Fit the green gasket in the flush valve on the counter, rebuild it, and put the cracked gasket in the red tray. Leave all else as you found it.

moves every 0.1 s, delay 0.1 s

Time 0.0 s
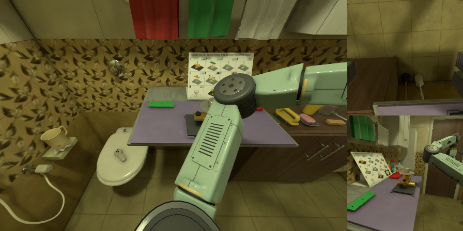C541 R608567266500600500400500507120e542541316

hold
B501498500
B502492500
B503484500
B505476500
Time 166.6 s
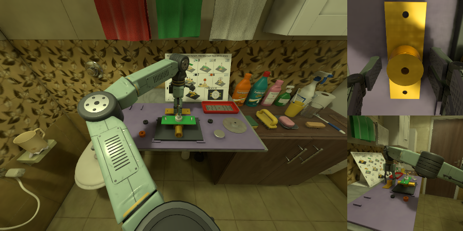C541 R506600383500600500500500400064e450553313

hold
R500499500500500500463
hold
R500500500
hold
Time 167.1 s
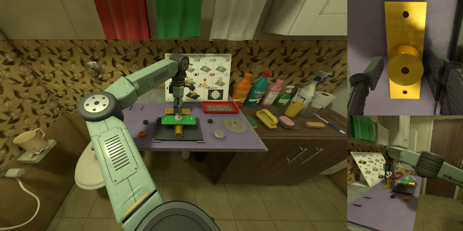C541 R506600383500600500500500400050e450553313

hold
hold
hold
hold
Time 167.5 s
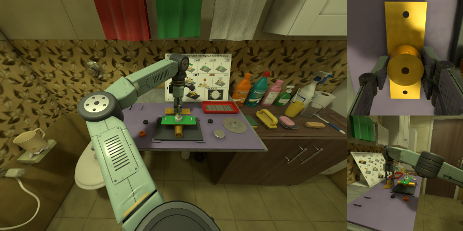C541 R506600383500600500500500400042e450553313

hold
hold
hold
hold
R500488500
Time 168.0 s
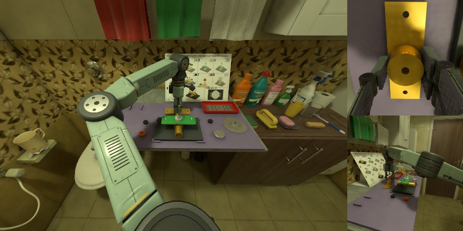C541 R506600383500600500500500400042e450553313

R500473500
R501458499
R500449499500500500500
R500446500
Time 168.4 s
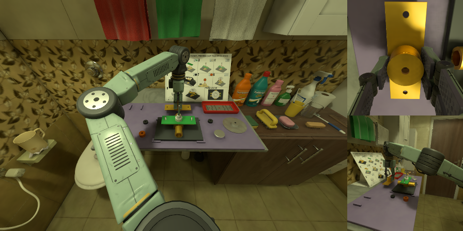C541 R506587383500600500500500400042e454546313

R500448498
R500451491
R501455483
R500465471e495480482
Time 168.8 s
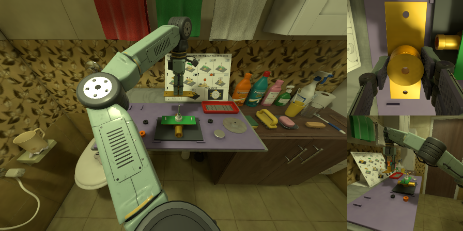C541 R506565380500600500500500400042e458536310

R500475461e485484476
R499486454e477489473
R499495451e475494473
R500500455e478497475
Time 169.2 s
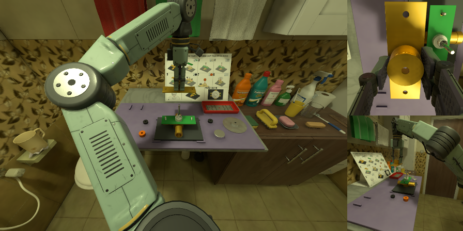C541 R506556363500600501500501400042e450531299

R500502461e482499479
R500506475e487502488
R500511488e491505495
R500509496e495504498
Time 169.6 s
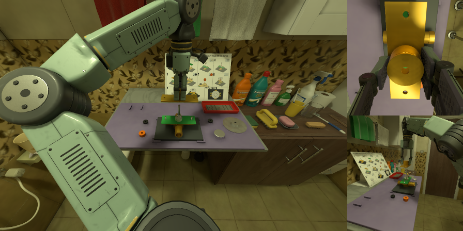C541 R506557349500600501500501400042e444531293

Re498502499
hold
hold
R500499500
R500500500
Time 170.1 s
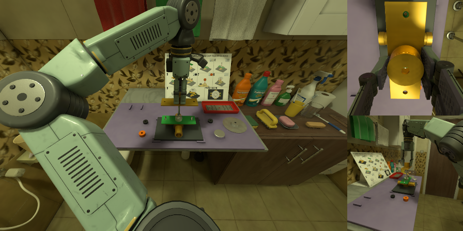C541 R506560348500600500500500400042e443532292

R500501500
R500502500
R500503499
R500503499
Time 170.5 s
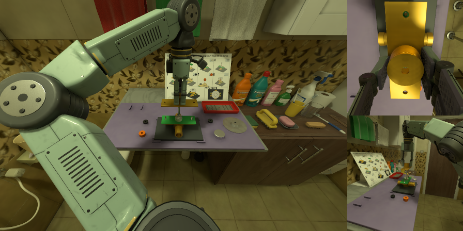C541 R506562348500600500500500400042e442532292

R499503500
R500503500
R500503500
R500503500
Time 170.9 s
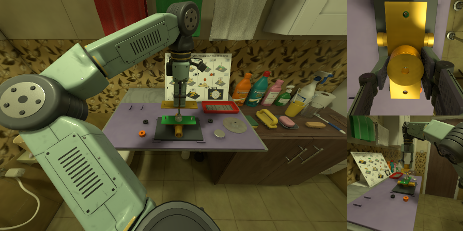C541 R506564348500600500500500400042e442533293

R500503499
hold
R500499500
hold
hold
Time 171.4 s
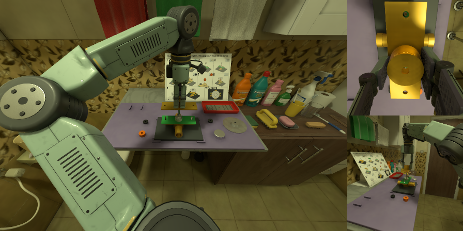C541 R506565348500600500500500400042e441534292

R500509500
R500520500
R500525500
R500525499
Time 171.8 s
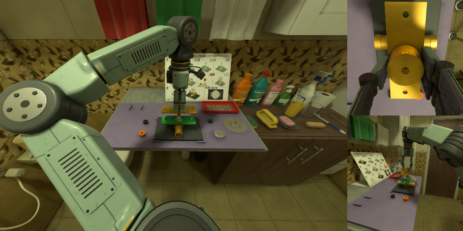C541 R506572348500600500500500400042e439537293

R500519499
R500511500
R500508500
R500509500
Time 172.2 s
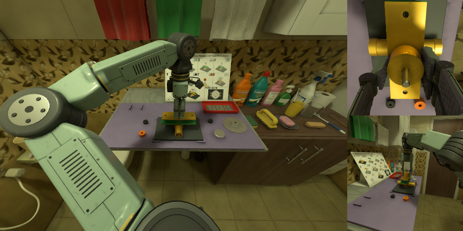C541 R506580348500600500500500400042e438540293

R500509500
R500508499
R500504499
hold
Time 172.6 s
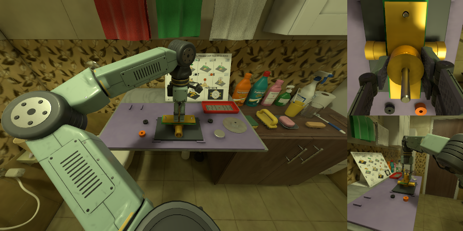C541 R506584348500600500500500400042e437542293

R500499500
hold
R500500500500500499513
hold
R500500500500500500500
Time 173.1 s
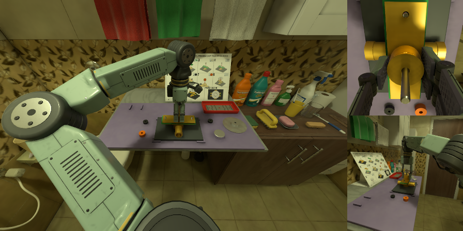C541 R506584348501600500500500400048e436542294

hold
hold
hold
R500488500
R500473500
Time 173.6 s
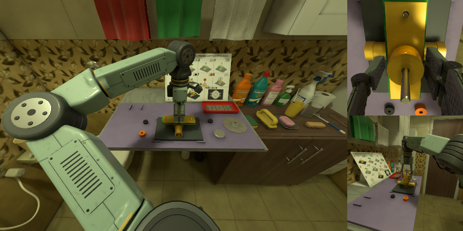C541 R506583348500600500500500400055e437541293

R500460500
R499455500e512478496
R496461501
R490469502
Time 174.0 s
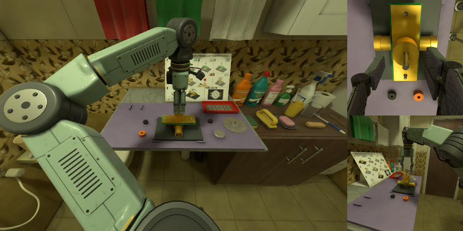C541 R506568348500600500500500400055e440535293

R478482505
R466494508
R457500511
R452503512
